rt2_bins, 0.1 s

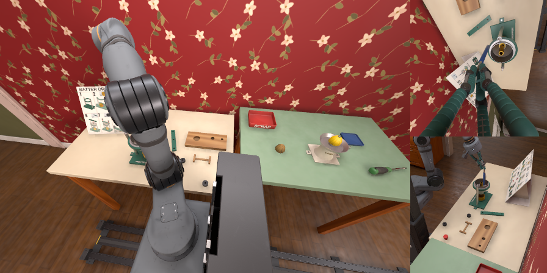R 287 -415 359, 18 -36 -92, -43 81 -40, 10. Base. Camera -50 90 755, 9 -66 -74, -99 -14 0

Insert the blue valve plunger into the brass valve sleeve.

0 140 138 123 129 128 129 241 128 128 128
